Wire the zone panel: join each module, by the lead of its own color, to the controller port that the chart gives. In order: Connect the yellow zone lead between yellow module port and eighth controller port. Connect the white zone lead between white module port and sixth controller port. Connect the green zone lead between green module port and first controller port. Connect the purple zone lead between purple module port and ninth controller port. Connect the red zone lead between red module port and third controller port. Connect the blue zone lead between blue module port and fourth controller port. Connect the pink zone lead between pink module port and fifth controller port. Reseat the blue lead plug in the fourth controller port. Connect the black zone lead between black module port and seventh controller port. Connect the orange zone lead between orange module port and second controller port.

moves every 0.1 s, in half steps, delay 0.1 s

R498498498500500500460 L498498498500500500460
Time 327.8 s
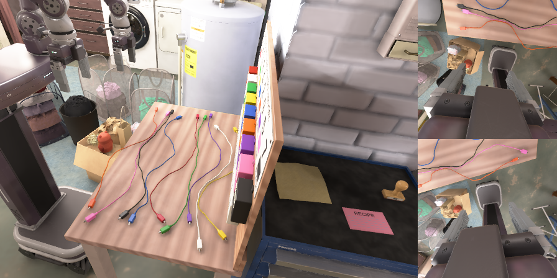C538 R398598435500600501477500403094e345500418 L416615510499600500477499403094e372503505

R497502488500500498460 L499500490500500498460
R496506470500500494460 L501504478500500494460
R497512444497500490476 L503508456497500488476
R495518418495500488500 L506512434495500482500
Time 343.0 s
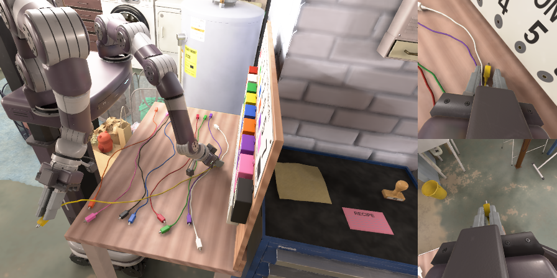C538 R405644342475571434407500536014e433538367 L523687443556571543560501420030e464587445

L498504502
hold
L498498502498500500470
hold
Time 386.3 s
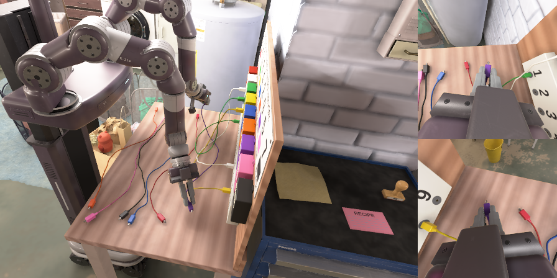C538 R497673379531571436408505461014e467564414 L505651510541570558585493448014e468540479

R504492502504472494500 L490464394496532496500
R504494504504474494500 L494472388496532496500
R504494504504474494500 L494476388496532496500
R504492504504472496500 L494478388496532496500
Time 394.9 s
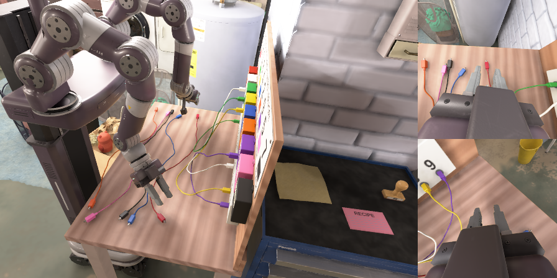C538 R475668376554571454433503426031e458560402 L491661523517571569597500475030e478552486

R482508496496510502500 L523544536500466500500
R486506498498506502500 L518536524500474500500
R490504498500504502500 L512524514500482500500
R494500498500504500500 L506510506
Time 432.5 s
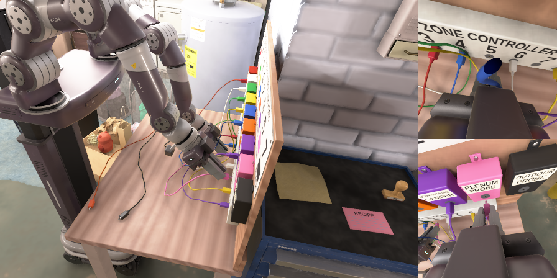C538 R519628374570571488483500401014e442529391 L528671442570571489484500401013e463566464

hold
hold
R500498502 L502496500
R502496502 L504496498
R504496500 L506498498
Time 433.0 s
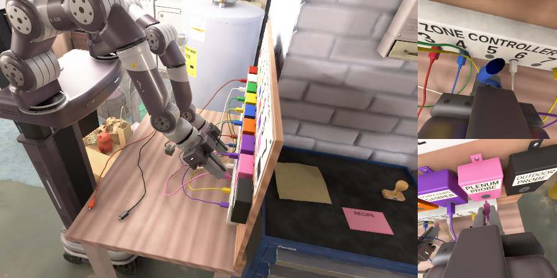C538 R519628374570571488483500401014e442529391 L528670442570571489484500401013e463566464

R506498500 L508498500
R508498500 L510498500
R510498500 L512498498
R510498500 L512496498
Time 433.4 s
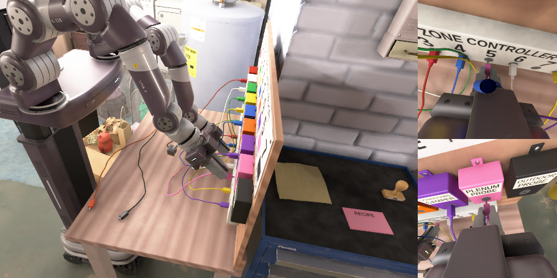C538 R521628374570571488483500401014e443530391 L531671442569571489484500401013e464567464

R514498498 L514496498
R524496496 L526496496500500500500
R534498497 L536498497
R534498497 L534498497
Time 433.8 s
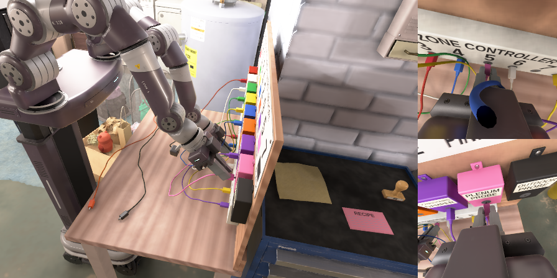C538 R523628373569571488483500401014e445532391 L533671441568572489483500401013e465568464

R530498496 L532498497
L532498497
hold
hold
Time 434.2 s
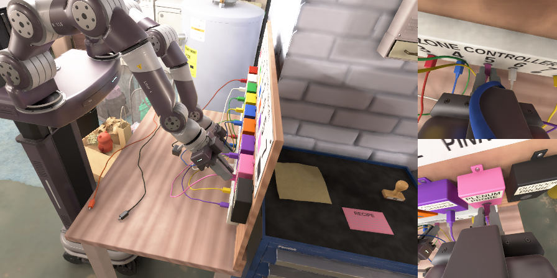C538 R523628373568572488483500402014e446532391 L533671441567573489483501401013e465569465

R516498500 L518498498
R504498502 L506498500
R498496504 L498498502
R494496504 L496498502
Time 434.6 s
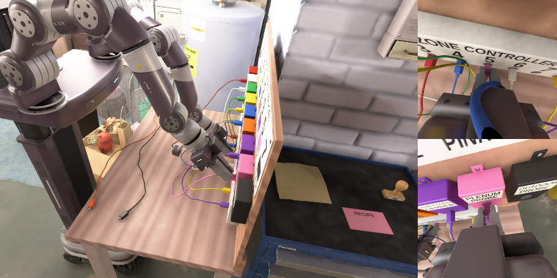C538 R523628373569571488483500401014e444531391 L533671441568572489483500401013e465567464

L496498502
hold
hold
R496496504500498500517 L496498504500500500517
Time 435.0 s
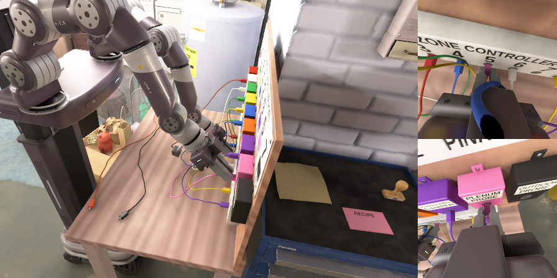C538 R523628373570571488483500401014e444531391 L533671441569571489484500401013e464568464

hold
L496496502
hold
R490496504 L498498502
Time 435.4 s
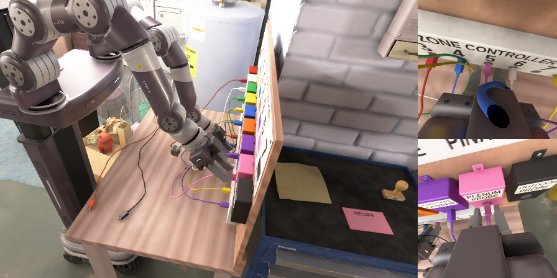C538 R523628374570571488484500401031e444531391 L533670441569571489484500401030e464567464

R472490506 L496496502
R452488509500508500500 L492492502
R434492511500518500500 L488490504
R428502511500528500500 L484488504
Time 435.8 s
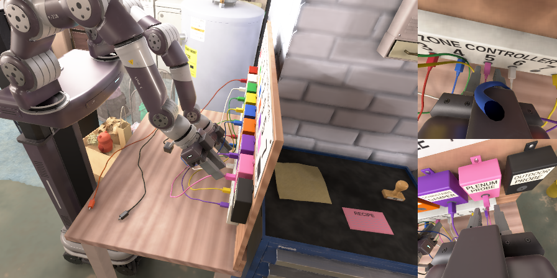C538 R513626375569571484477500403031e439526393 L531669441569571489484500401030e464566464

R432512509500534500500 L482488504
R440520507500536500500 L484486506500500498500
R446522505500536500500 L484484506
R448522503498538502500 L482484508498500500500
